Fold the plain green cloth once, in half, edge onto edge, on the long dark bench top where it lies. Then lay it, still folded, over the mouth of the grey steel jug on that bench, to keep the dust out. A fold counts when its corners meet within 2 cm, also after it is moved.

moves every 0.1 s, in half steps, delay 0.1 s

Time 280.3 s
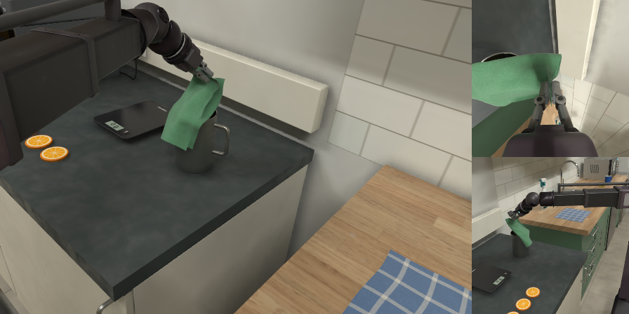C532 R491576458554568549551427546003e458542408

R517538517478500523500
R514534512478500526500
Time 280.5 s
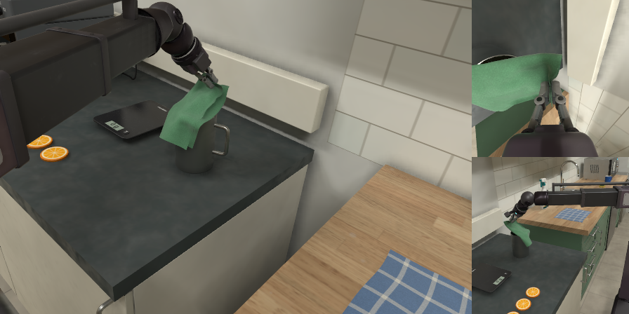C532 R493580460548577543557436552003e463542414

R511530509478500526500
R508528506476500525500
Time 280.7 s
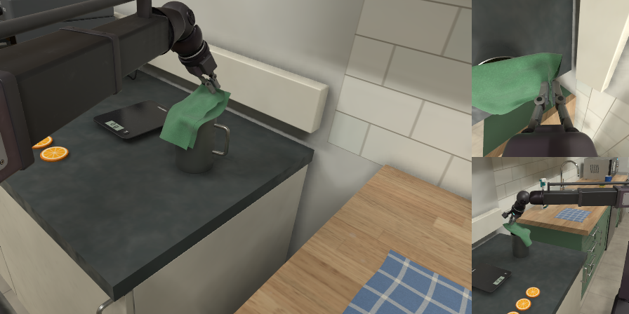C532 R495583461540584536562446557003e468542418

R505526507476500525500
R506522505479500524500
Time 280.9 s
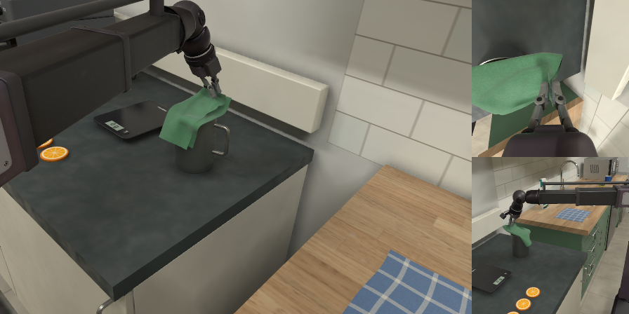C532 R495586462532591528567458561003e472542423

R505518504479500524500
R503516503476500525500
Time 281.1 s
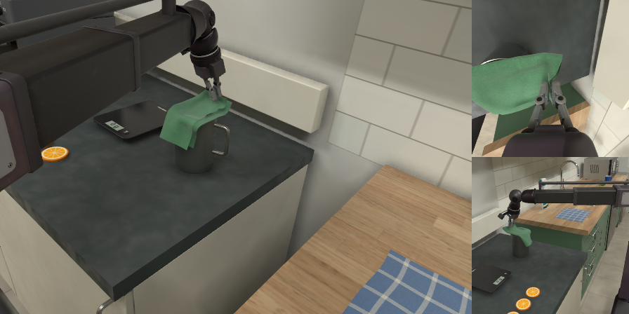C532 R496589462523595521570469564003e477542427

R503512503476500525500
R505508504476500525500
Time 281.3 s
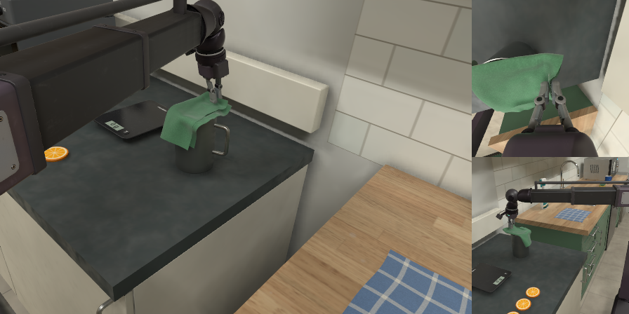C532 R496590463514598512572482566003e481542432

R503504503479500522500
R500502503488500514500
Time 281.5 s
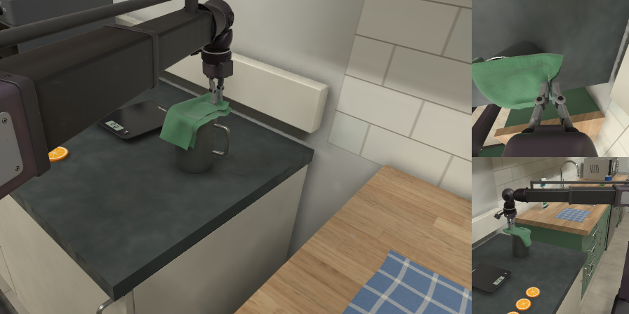C532 R497591463505600504573494568003e486542436

hold
R498500499499500502500
